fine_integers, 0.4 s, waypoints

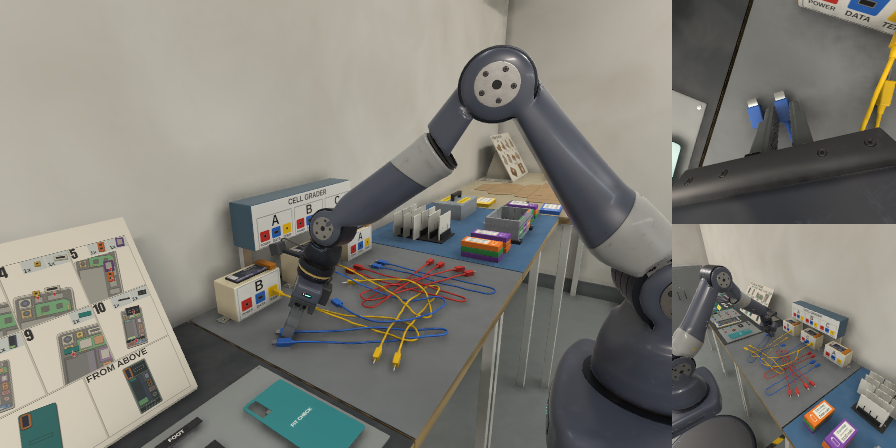R 612 205 16, 34 25 -91, 59 -81 0, 17. Base. Camera 141 654 410, 59 -76 -28, -80 -60 -4
61234,20453,1589,-28012,-9070,-6168,1678,0,0,0

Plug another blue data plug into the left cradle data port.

61297,20427,2280,-28131,-8839,-6166,0,-7,2,0
